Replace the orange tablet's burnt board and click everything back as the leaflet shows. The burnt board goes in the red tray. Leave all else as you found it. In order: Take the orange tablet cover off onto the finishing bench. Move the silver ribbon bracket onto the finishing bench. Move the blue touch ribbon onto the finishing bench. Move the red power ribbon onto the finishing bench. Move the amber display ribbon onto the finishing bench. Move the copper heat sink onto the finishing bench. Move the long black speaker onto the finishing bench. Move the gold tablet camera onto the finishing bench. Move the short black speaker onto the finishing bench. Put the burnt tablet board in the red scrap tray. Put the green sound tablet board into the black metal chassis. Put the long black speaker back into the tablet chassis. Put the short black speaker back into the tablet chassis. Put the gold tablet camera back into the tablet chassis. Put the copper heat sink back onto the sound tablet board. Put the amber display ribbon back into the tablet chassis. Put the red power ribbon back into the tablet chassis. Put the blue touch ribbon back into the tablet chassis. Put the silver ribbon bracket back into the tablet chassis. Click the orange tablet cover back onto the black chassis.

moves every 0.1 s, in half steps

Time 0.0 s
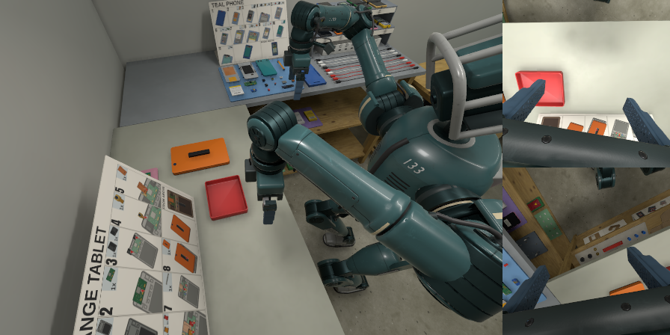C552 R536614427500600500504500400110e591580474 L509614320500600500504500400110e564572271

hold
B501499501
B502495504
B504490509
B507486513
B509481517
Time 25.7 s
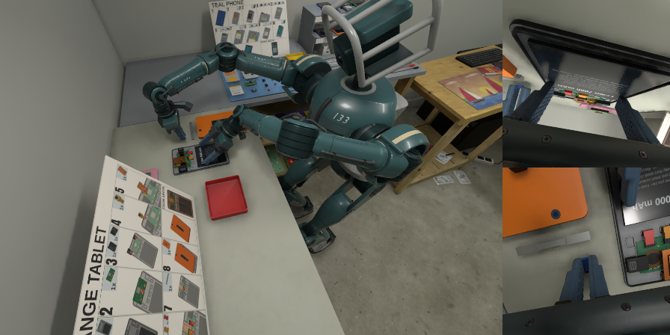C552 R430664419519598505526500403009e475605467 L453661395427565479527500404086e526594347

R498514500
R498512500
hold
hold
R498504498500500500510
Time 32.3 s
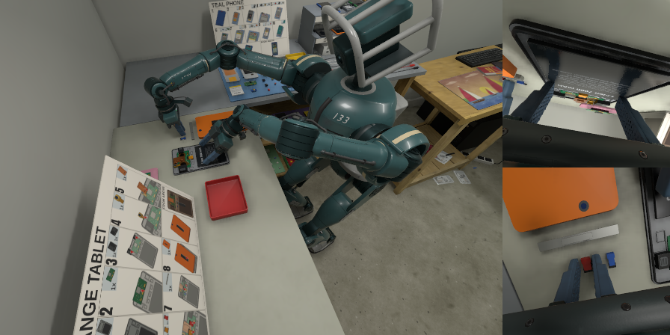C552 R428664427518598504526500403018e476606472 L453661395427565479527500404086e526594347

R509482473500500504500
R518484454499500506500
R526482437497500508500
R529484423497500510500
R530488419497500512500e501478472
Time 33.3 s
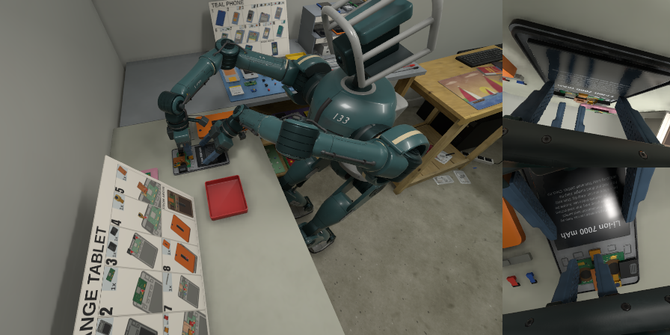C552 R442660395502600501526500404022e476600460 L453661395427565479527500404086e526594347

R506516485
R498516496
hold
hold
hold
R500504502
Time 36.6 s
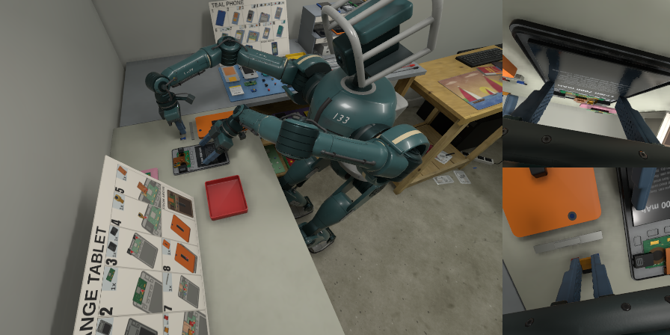C552 R430660426515599503527499404015e477603474 L453661395427565479527500404086e526594347

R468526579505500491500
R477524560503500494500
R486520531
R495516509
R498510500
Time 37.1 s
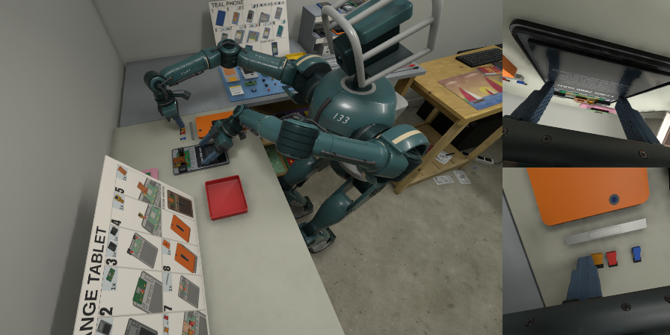C552 R426664436519598504527499404000e477607476 L453661395427565479527500404086e526594347

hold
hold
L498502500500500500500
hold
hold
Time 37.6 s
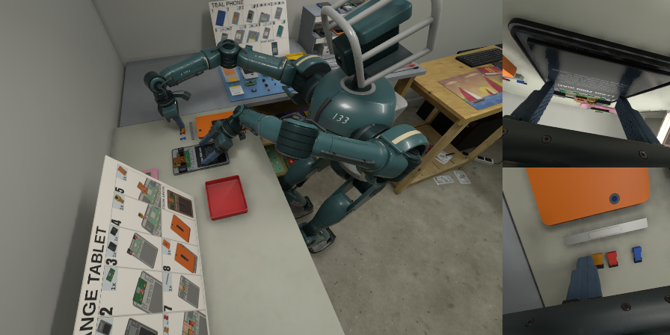C552 R426665436519598504526499404000e477607476 L453661395427565479527500404086e526594348

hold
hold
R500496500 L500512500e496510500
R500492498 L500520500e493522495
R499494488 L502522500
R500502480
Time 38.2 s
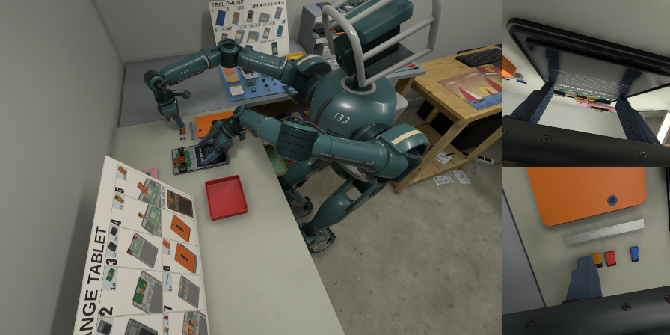C552 R426663435519598504526499404000e477606476 L453661395426563479528500404086e526595347

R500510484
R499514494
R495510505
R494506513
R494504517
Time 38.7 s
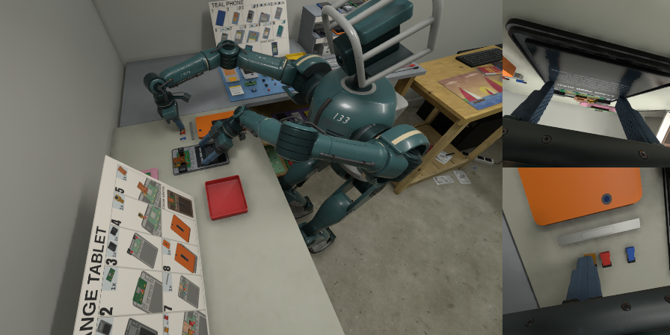C552 R426665434519598504526499404000e477607475 L453661395426563478528500404086e526595347

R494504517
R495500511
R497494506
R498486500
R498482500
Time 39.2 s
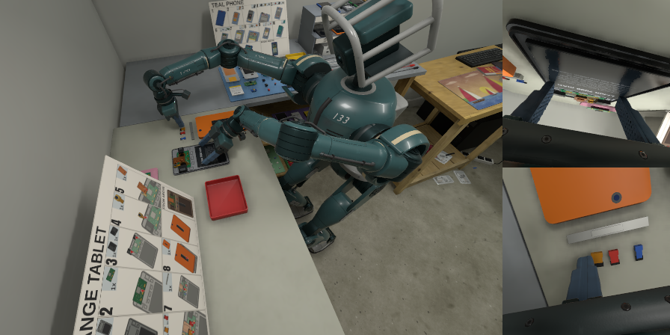C552 R425663437519598504526499404000e477607476 L453661395426563478528500404086e526595347

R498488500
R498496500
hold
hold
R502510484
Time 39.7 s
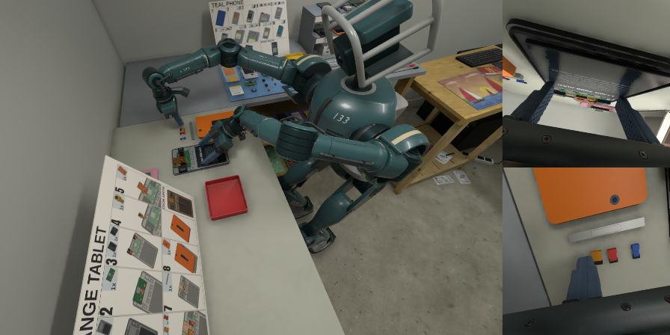C552 R425661436519598504526499404000e477606476 L453661395426563478528500404086e526595347

R504520470
R503522476
R499518492
R498514500
hold
R497508506
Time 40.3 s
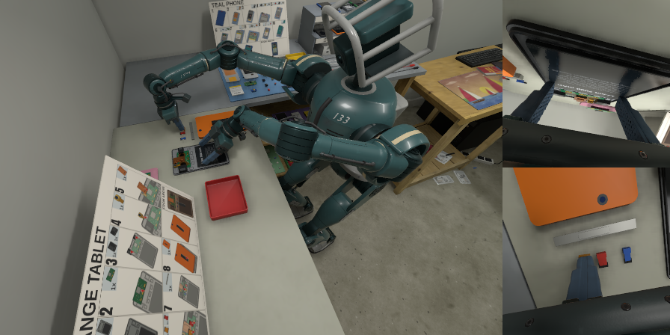C552 R426665433519598504526499404000e476607474 L453661395426563478528500404086e525595347

R495508509
R494508515
R494508517
R494508517
R494508515
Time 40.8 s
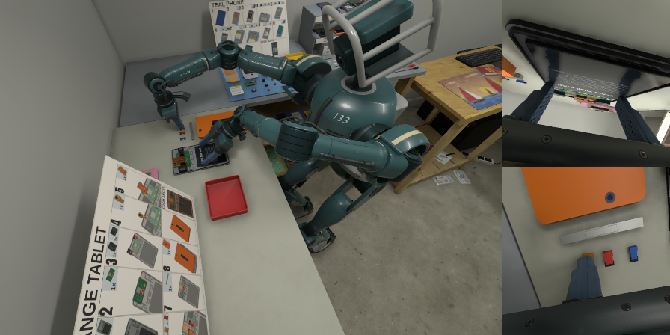C552 R426665435519598504527499404000e477607476 L453661395426563478528500404086e526595347

R495504511
R497500508
R498492504
R498484500
hold
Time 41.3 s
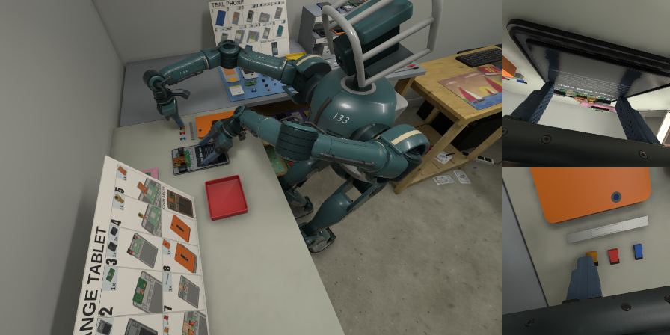C552 R425663437519598504526499404000e477607476 L453661395426563478527500404086e526595347

R498498500
hold
hold
R498494500
R498488496500500500520
R501488476500500502500
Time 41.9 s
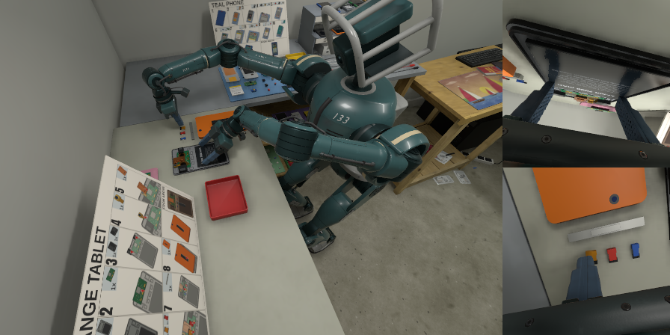C552 R425661436519598504526499404002e477606476 L453661395426563478528500404086e526595347

R504492450500500504500
R507492420497500508500
R510492400497500510500e495484455
R513496393497500510500e494484445
R513500391497500512500
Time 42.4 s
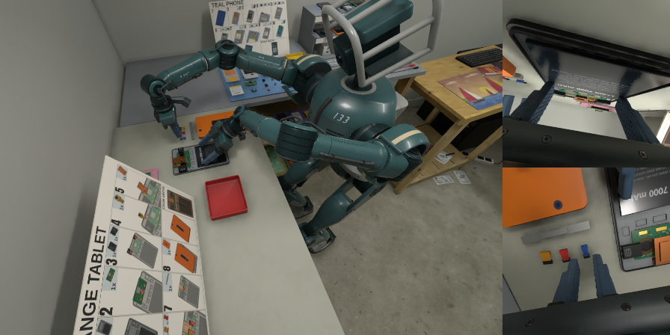C552 R428658415512599503526499404020e476603466 L453661395426563478528500404086e525595347

R513504393497500512500
R511508395497500510500
R508510412497500508500
R506510434497500508500
R502512466
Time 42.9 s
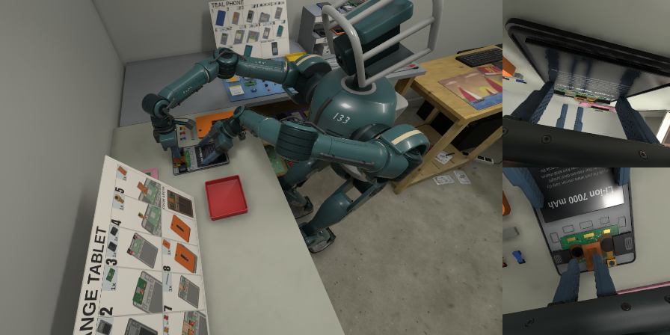C552 R431660391503600500526500404020e475603451 L453661395426563478528500404086e525595347

R499516488
hold
R498506502
hold
hold
R498504500
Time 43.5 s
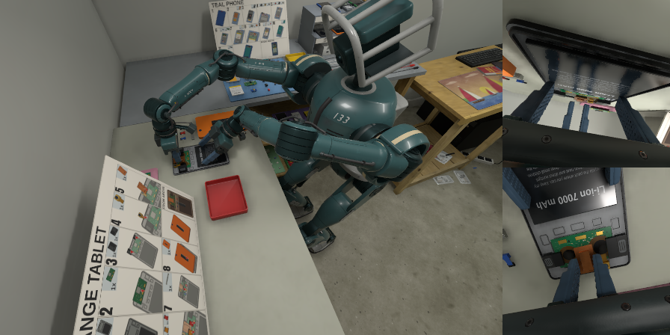C552 R432662390502600500526499404020e475604450 L453661395426563478528500404086e525595347

R496506500502500502500
R496508500
R498510500
R498510500
R498508500
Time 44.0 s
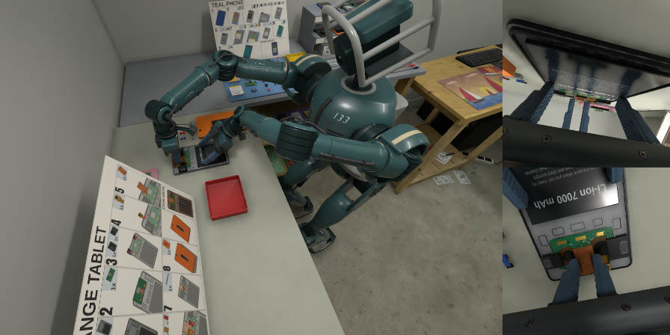C552 R431663390501600501526500404020e475605450 L453661395426563478528500404086e525595347

hold
R498504500
R498502500500500500480
hold
hold
